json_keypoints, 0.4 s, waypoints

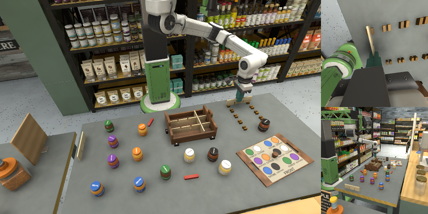R 527 385 45, 0 0 -100, 100 0 0, 3. Base. Camera 1214 -148 689, -75 9 -66, 17 98 -7
{"arm": {"points": [526.8, 385.0, 164.7, 515.4, 385.1, 44.7, 538.2, 385.0, 44.7]}, "base": [0.0, 0.0, 0.000]}

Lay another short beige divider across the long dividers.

{"arm": {"points": [537.4, 352.5, 219.8, 527.6, 353.9, 99.8, 547.5, 351.5, 99.8]}}
